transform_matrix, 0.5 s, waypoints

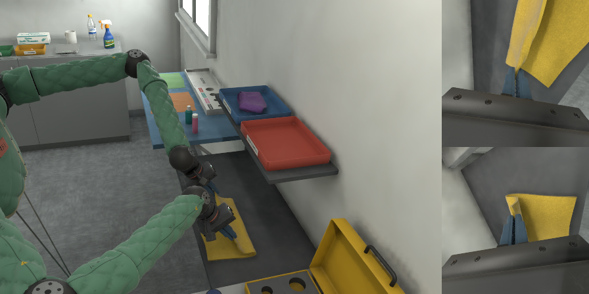R 835 -355 889, 58 0 -81, -81 1 -58, 3. L 837 -126 889, 58 0 -81, -81 0 -58, 4. Base. Camera 542 -1168 1767, 24 81 -53, 96 -27 4
right matrix: -0.010 -0.811 0.585 0.835 -1.000 0.010 -0.003 -0.355 -0.003 -0.585 -0.811 0.889; gripper: 0.003
left matrix: -0.004 -0.813 0.583 0.837 -1.000 0.004 -0.001 -0.126 -0.002 -0.583 -0.813 0.889; gripper: 0.004
base: 0.000 0.000 0.000

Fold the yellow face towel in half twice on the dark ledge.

right matrix: -0.059 -0.782 0.620 0.784 -0.998 0.048 -0.034 -0.343 -0.004 -0.621 -0.784 0.846; gripper: 0.002
left matrix: -0.059 -0.786 0.615 0.801 -0.998 0.050 -0.033 -0.116 -0.005 -0.616 -0.788 0.847; gripper: 0.002
